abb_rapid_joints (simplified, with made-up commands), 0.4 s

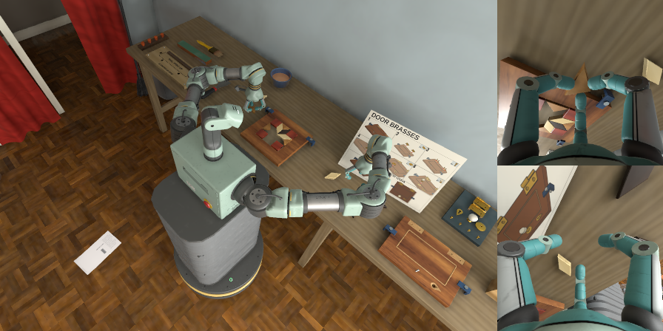R joints 105 51 -108 81 -112 104 -16, 542 -382 886, -3 0 -100, -98 -20 3, 61, tips 0 -39 141, 33 19 141, -33 20 141. L joints 82 46 -71 103 -141 131 68, 496 253 887, 0 0 -100, 50 86 1, 22, tips 0 21 132, 16 -9 134, -15 -7 133. Torso joints 263. Base. Camera -337 -496 1995, 42 38 -83, 71 -70 4
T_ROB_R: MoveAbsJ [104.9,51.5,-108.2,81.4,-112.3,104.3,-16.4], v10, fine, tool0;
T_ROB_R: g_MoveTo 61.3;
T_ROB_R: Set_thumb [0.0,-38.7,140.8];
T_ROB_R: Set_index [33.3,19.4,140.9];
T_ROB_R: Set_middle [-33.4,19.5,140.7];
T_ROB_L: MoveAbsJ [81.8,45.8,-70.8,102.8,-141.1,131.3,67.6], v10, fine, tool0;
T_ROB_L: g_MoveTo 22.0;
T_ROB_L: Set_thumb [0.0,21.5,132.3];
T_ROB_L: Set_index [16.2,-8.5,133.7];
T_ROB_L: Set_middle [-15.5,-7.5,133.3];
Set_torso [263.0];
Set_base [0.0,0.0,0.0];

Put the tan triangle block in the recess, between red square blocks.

T_ROB_R: MoveAbsJ [104.9,55.7,-110.1,73.0,-112.0,103.6,-27.0], v200, fine, tool0;
T_ROB_R: g_MoveTo 61.8;
T_ROB_R: Set_thumb [0.0,-38.8,140.8];
T_ROB_R: Set_index [32.8,19.2,140.6];
T_ROB_R: Set_middle [-32.7,18.9,141.0];
T_ROB_L: MoveAbsJ [81.7,34.5,-71.5,111.1,-140.9,133.1,85.9], v300, fine, tool0;
T_ROB_L: g_MoveTo 7.1;
T_ROB_L: Set_thumb [0.0,15.7,128.5];
T_ROB_L: Set_index [4.2,-3.3,126.5];
T_ROB_L: Set_middle [-4.1,-3.7,126.8];
Set_torso [262.1];
